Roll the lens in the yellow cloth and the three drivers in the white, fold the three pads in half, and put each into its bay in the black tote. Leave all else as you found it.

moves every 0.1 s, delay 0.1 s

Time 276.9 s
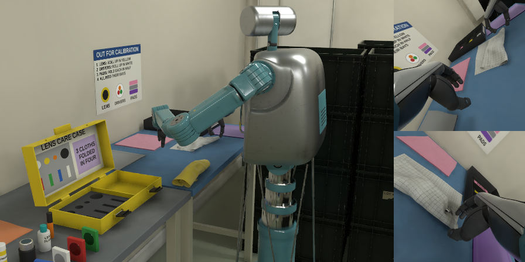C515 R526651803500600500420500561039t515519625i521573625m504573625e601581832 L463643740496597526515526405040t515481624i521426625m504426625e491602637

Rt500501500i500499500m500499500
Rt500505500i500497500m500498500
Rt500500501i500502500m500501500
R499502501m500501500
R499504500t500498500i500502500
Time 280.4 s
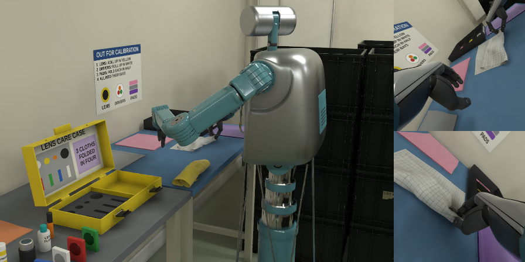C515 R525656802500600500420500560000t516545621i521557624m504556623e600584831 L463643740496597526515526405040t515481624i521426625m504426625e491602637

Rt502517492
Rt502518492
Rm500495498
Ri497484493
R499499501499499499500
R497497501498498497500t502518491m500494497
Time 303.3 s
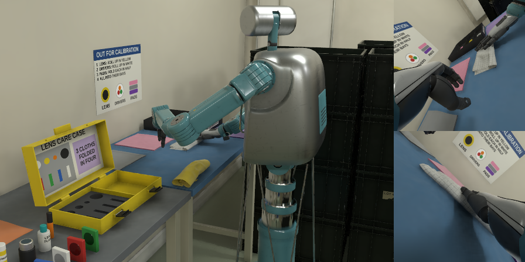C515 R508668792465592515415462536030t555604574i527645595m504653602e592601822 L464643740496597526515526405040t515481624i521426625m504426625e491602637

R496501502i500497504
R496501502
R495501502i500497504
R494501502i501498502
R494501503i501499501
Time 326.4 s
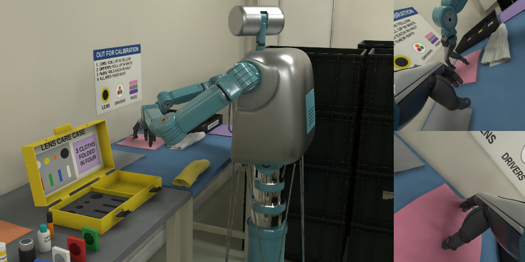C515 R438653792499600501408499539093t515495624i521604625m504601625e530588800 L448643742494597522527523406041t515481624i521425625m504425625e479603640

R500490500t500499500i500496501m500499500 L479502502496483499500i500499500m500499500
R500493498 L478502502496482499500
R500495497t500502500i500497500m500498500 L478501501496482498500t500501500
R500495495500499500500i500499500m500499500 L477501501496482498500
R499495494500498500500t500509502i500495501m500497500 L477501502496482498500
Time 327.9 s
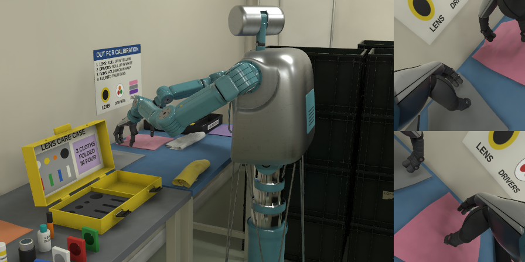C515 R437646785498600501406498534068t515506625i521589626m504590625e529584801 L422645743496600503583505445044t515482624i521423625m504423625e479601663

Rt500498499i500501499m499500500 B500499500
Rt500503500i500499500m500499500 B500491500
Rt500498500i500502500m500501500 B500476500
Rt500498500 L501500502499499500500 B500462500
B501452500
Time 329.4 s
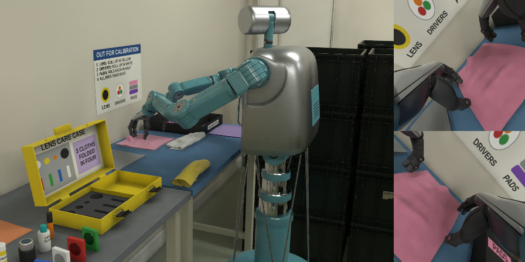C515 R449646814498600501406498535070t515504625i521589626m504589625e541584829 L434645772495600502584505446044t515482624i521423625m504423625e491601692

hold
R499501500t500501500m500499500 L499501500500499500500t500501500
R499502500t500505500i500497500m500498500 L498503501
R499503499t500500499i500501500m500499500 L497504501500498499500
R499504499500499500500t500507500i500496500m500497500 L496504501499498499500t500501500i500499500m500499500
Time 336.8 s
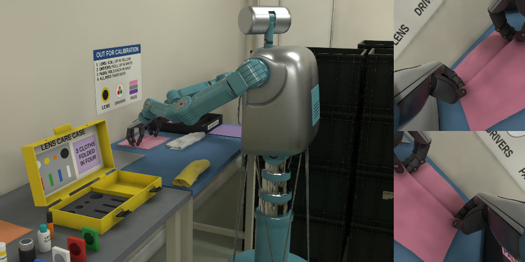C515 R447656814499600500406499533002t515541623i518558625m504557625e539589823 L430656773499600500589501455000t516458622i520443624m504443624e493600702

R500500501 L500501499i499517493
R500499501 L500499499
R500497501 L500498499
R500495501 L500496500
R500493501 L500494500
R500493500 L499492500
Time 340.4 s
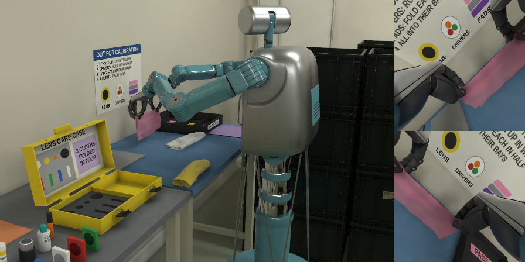C515 R450622813491600503406490533002t515541623i518558625m504557625e544575837 L432622771491600504589510455000t517458622i522443625m504444624e487594693

hold
hold
hold
hold
hold
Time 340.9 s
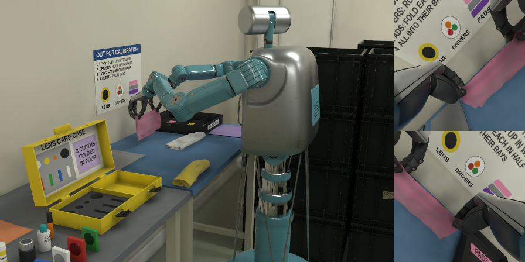C515 R450622813491600503406490533002t515541623i518558625m504557625e544575837 L432622771491600504589510455000t517458622i522443625m504444624e487594693

hold
hold
hold
hold
hold
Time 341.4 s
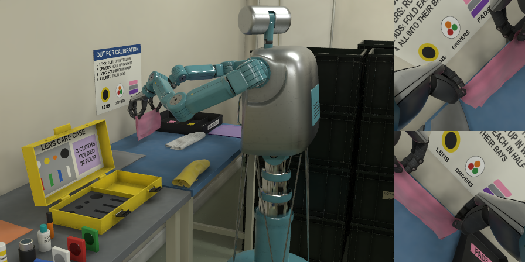C515 R450622813491600503406490533002t515541623i518558625m504557625e544575837 L433622771491600504589510455000t517458622i522443625m504444624e487594693

hold
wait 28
R500500500501500501500 L500500500501500500500
R503499499 L503499499501500501500
R507498497500500501500 L506498497
R509497496500500502500 L509498496501500502500
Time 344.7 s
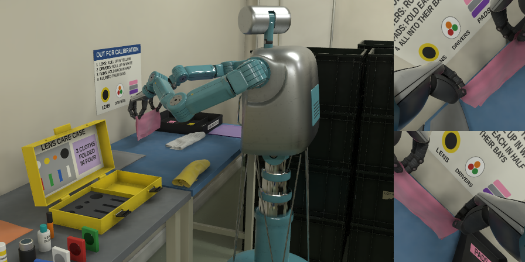C515 R451622813490599504406489532002t515541623i518558625m504557625e544575837 L433622771491599505589511455000t517458622i522443625m504444624e487594692

R510497496501500502500 L511497495501500502500
R512497495501500502500 L513497494501500502500
R514497494501500502500e507498508 L514497494501500502500
R515497494501500502500 L514496494501500502500
R515496494501500503500 L515496494501500502500
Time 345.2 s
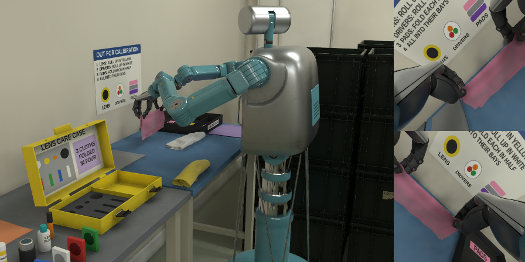C515 R456621810486599505406485532002t515541623i518558625m504557625e548576841 L439621769487599507588515455000t517458622i522443625m504444624e488598687

R516496493501500503500 L516496493501500503500
R516496494501500503500 L516496493501500503500
R516496494501500502500 L516497493501500502500
R515497494501500502500 L515497494501500502500e501503490
R514497494501500502500 L514497494501500502500
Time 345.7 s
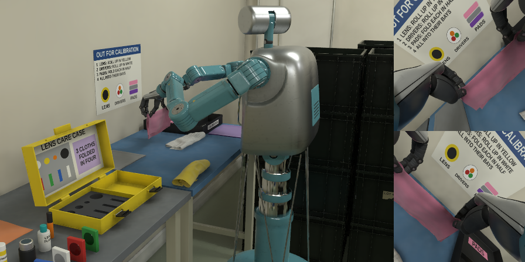C515 R465618807481598507407479532002t515541623i518558625m504557625e552577845 L447618765482598509587521456000t517458622i522443625m504444624e490601682

R513497494501500502500 L512496495501500502500
R512497495500500502500 L511497495501500502500
R510497496500500502500 L510498496501500502500
R507498497e502497502 L508498497
R505499498501500501500 L505498497
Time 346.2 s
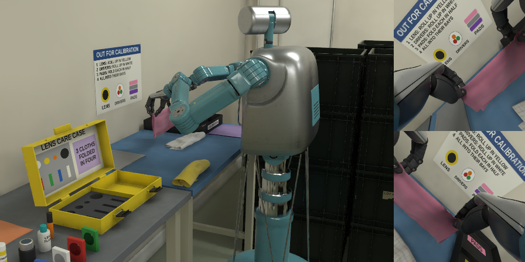C515 R471617804476597508408475531002t515541623i518558625m504557625e555578847 L454617762478597512586525456000t517458622i522443625m504444624e491603678

R503499499 L503499498
L501500500
R500500500
hold
hold
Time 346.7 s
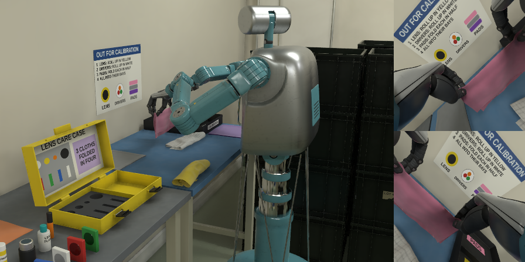C515 R473616803475597509409474531002t515541623i518558625m504557625e555577847 L455616762478597511586525456000t517458622i522443625m504444624e491603677

hold
hold
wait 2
L500500500500500501500 B494497500
B483490500
B470482500
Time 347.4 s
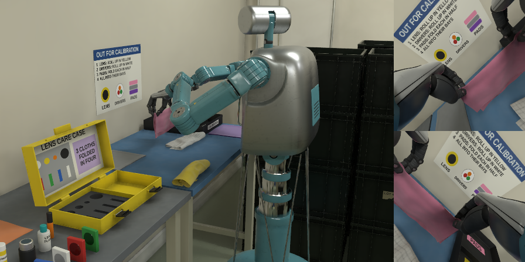C515 R473617803476597509409474531002t515541623i518558625m504557625e556577847 L455617762477597512586525456000t517458622i522443625m504444624e492603677

B460476500
B455473500
B455473500
B459476499
B468481499
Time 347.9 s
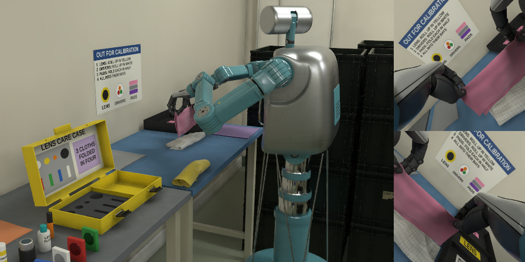C515 R499616807475597509409474531002t515541623i518558625m504557625e581577851 L481616765477597512586526456000t517457622i522443625m504444624e517603680

B480488500
hold
B500500500
B500500500
hold
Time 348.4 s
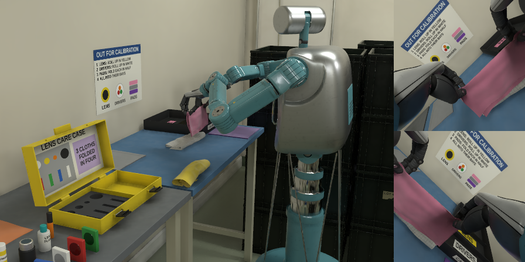C515 R510616808476597509409474531002t515541623i518558625m504557625e593577852 L492617767477597512586526456000t517457622i522443625m504444624e528603682

B497498500
B495497500
B494497500
B494497500
B494496500
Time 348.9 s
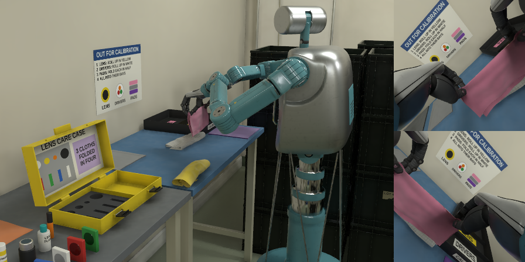C515 R512616809476597509409474531002t515541623i518558625m504557625e595577853 L494616767477597512586526456000t517457622i522443625m504444624e530603682

B494495500
B493495500
B492496500
B492496500
L500500499 B492495500
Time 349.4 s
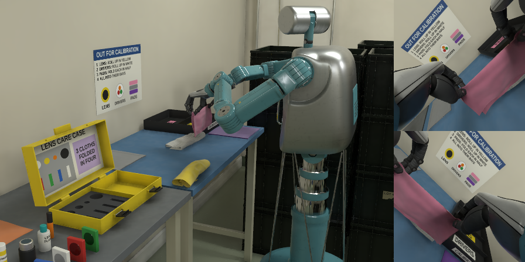C515 R516616809476597509409474531002t515541623i518558625m504557625e599577853 L499616768477597511586526456000t517457622i522443625m504444624e534603683

B491494500
B491495500
B491495500
B491495500
B491495500
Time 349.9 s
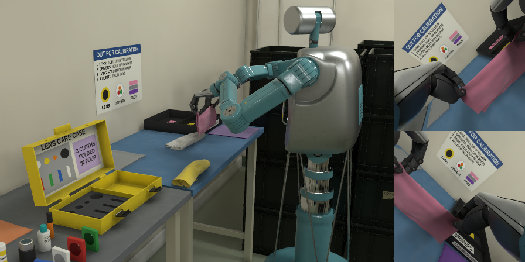C515 R522616810476597509409474531002t515541623i518558625m504557625e605577854 L504616768477597512586526456000t517457622i522443625m504444624e540603684

B492495500
B492495500
B492495500
B492495500
B493495500
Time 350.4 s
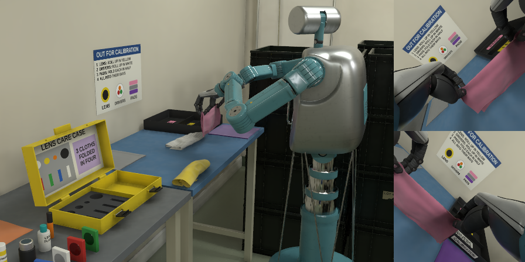C515 R527616811476597509409474531002t515541623i518558625m504557625e610577855 L510616769477597512586526456000t517457622i522443625m504444624e546603684

B494496500
B494497500
B495497500
B495497500
B496498500
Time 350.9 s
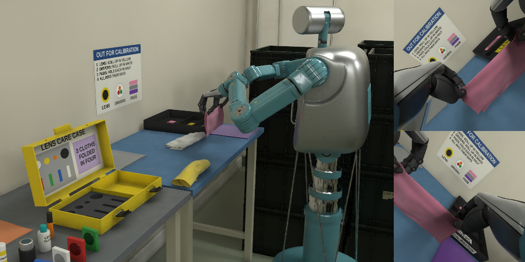C515 R531616811476597509409474531002t515541623i518558625m504557625e614577855 L514616770477597512586526456000t517457622i522443625m504444624e550603685

B497499500
B498499500
hold
hold
hold
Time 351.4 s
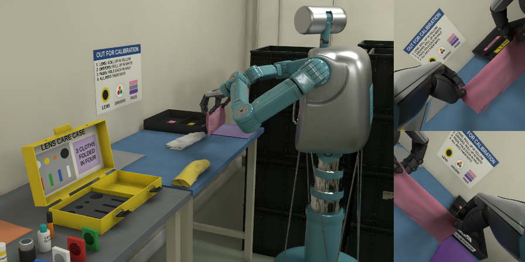C515 R533616811476597509409474531002t515541623i518558625m504557625e616577856 L516616770477597512586526456000t517457622i522443625m504444624e551603685

B499499500
hold
B498499500
B497499500
B497498500
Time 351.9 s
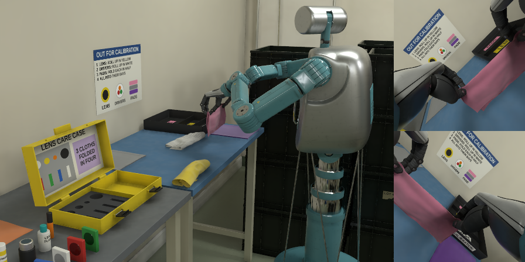C515 R534616812476597509409474531002t515541623i518558625m504557625e616577856 L516616770477597511586526456000t517457622i522443625m504444624e552603685

B497498500
B497498500
B496498500
B496497500
B496497500
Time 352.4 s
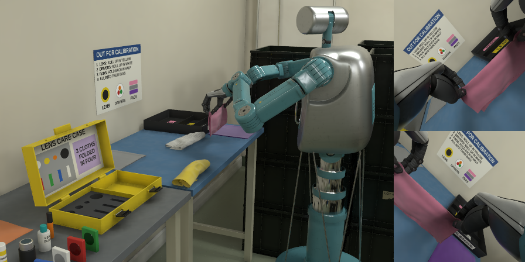C515 R536616812476597509409474531002t515541623i518558625m504557625e619577856 L518616770477597512586526456000t517457622i522443625m504444624e554603685

B496497500
B495498500
B495498500
B496497500
B496497500
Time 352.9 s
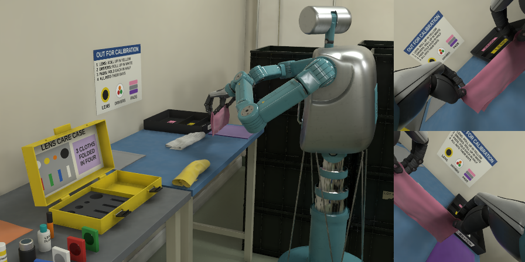C515 R539616812476597509409474531002t515541623i518558625m504557625e621577856 L521616771477597512586526456000t517457622i522443625m504444624e557603686

B496498499
B496498499
B506503501
B513507501
hold
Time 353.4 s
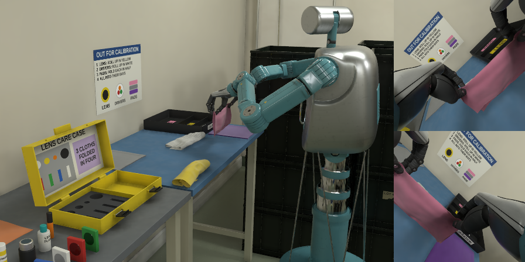C515 R540616812475597509409474531002t515541623i518558625m504557625e622577856 L523616771476596512586526456000t517457622i522443625m504444624e558603686

R498501499
hold
hold
hold
hold
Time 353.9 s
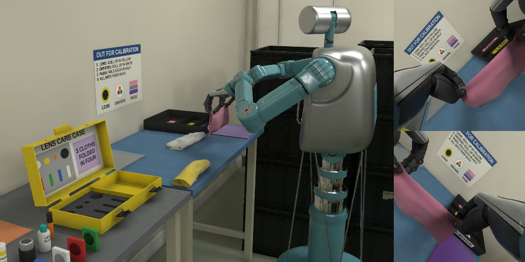C515 R538616812475597509409474531002t515541623i518558625m504557625e620577856 L520616771477597512586526456000t517457622i522443625m504444624e555603686

hold
hold
hold
hold
hold
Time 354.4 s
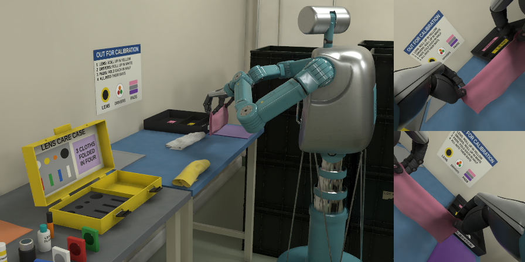C515 R537616812476597509409474531002t515541623i518558625m504557625e620577856 L519616771477597512586526456000t517457622i522443625m504444624e555603686

hold
hold
hold
hold
hold
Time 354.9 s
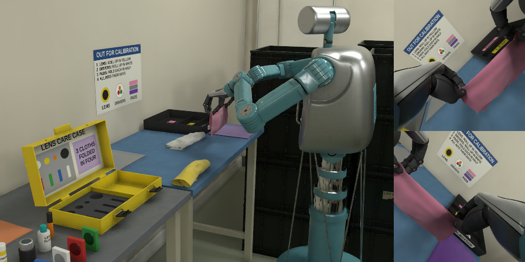C515 R537616812476597509409474531002t515541623i518558625m504557625e620577856 L519616771477597512586526456000t517457622i522443625m504444624e555603686

hold
hold
hold
hold
hold
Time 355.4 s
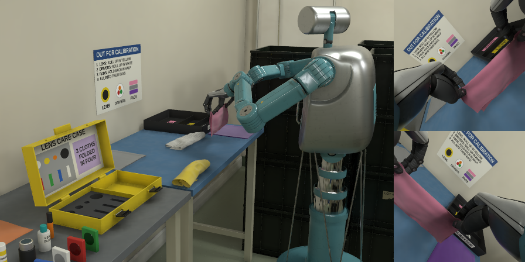C515 R537616812476597509409474531002t515541623i518558625m504557625e620577856 L519616771477597512586526456000t517457622i522443625m504444624e555603686

hold
hold
hold
hold
hold
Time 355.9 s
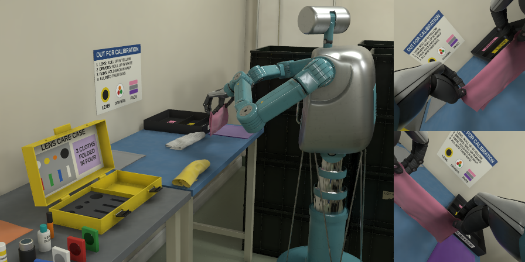C515 R537616812476597509409474531002t515541623i518558625m504557625e620577856 L519616771477597512586526456000t517457622i522443625m504444624e555603686

hold
hold
hold
hold
hold
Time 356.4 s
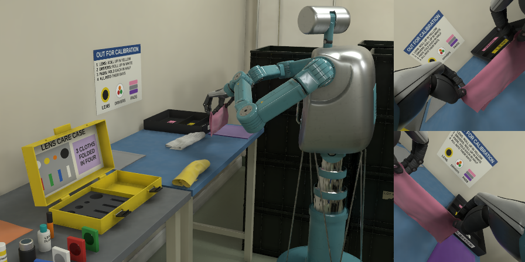C515 R537616812476597509409474531002t515541623i518558625m504557625e620577856 L519616771477597512586526456000t517457622i522443625m504444624e555603686

hold
hold
hold
Re502511498
Re504526494
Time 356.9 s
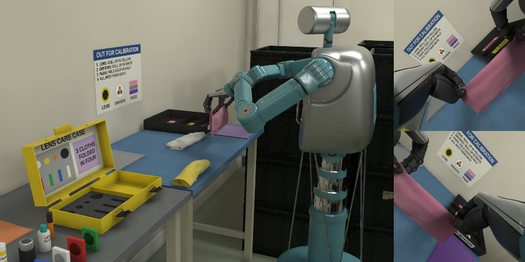C515 R537616812476597509409474531002t515541623i518558625m504557625e620577856 L519616771477597512586526456000t517457622i522443625m504444624e555603686

Re506535490
R500500500e506537486
Re506537483
Re506536480
Re505535477
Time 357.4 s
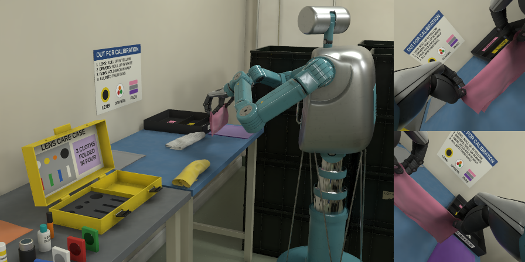C515 R537616812476597508409474531002t515541623i518558625m504557625e622594850 L519616771477597512586526456000t517457622i522443625m504444624e555603686

Re505533474
Re505532470
Re504530467
Re503524471
hold
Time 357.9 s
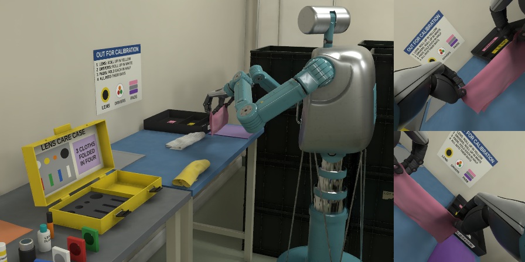C515 R537616812476597508409474531002t515541623i518558625m504557625e625611835 L519616771477597512586526456000t517457622i522443625m504444624e555603686

hold
hold
R500500500
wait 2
R500501500
R501504501 L501504500
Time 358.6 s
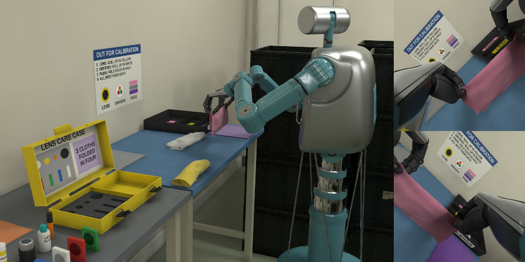C515 R537616812476597509409474531002t515541623i518558625m504557625e625614832 L519616771477597512586526456000t517457622i522443625m504444624e555603686

R503508501500500501500 L503508500501500501500
R504511500501500502500 L504511500501500502500
R505513500501500502500 L504513500501500502500
R506515500501500502500 L505515500501500502500
R506516501501500503500 L507517500501500502500
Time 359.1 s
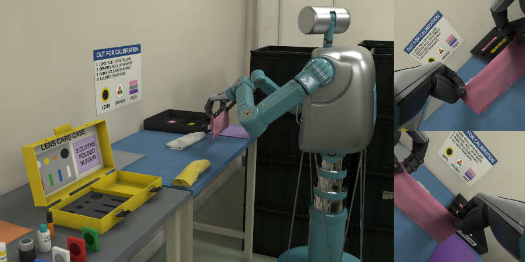C515 R539622812473596510409472531002t515541623i518558625m504557625e629617832 L521622771475596513585529457000t517457622i522443625m504444624e557606684

R507516500 L507516499501500502500
R507516499500500503500 L507516499501500503500m500507497
R507515499501500503500 L507515498501500503500
R508515498501500503500 L507514498502500502500
R508513497501501503500 L508513497502500502500m501507497
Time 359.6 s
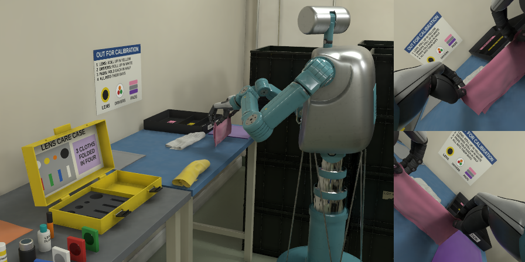C515 R542630812468594511411467530002t515542623i518558625m504557625e638621832 L525630770470594515584533457000t517457622i522443625m504444624e562611681

R508513497501501503500 L508512497501500503500
R509511497501500503500 L509512496501500503500
R510511496501500503500 L510511496502500503500
R511511495501500503500 L511510495502500503500e507504490
R511511495502500504500 L511511495501500503500
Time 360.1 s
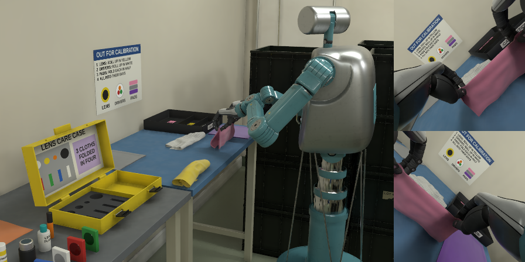C515 R547636810463592513413461530001t515542622i518558625m504557625e646625831 L529636769465592518582539458000t517457622i522443625m504444624e567615677

R511510495501500504500 L511511495501500504500
R511511496501500503500 L511511495502500504500
R511511496501500503500 L511511495502500503500
R511511495501500503500 L511511495502500503500
R511511495502500504500 L511511495501500503500
